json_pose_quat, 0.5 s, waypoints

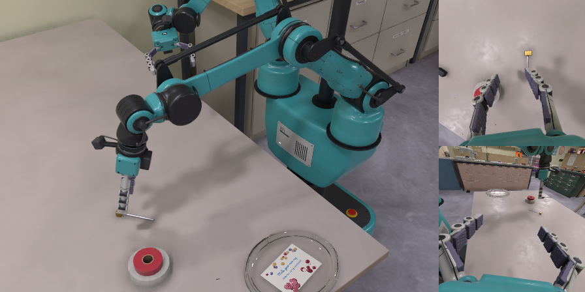R 411 -273 959, 35 89 -29, 91 -39 -11, 116. L 771 60 869, 18 -11 -98, -64 -77 -3, 60. Camera 1048 814 1669, -46 -62 -64, -80 60 0
{"right": {"position": [0.411, -0.273, 0.959], "rotation": [0.363, -0.688, -0.413, -0.473], "gripper": 0.116}, "left": {"position": [0.771, 0.060, 0.869], "rotation": [0.020, 0.935, -0.341, 0.101], "gripper": 0.060}}

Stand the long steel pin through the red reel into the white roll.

{"right": {"position": [0.412, -0.274, 0.959]}, "left": {"position": [0.766, -0.010, 0.822], "rotation": [0.014, 0.901, -0.431, 0.039]}}
